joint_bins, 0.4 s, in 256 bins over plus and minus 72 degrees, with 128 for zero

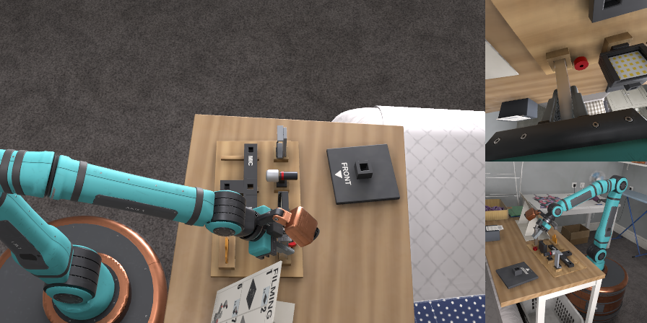R joints 9 -12 125 2 28 -3, 643 -87 89, 63 -8 -77, 13 99 0, 19. Camera 502 -669 1482, 4 51 -86, 99 -11 -2

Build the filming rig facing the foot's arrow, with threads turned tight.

128 127 127 128 130 128 0
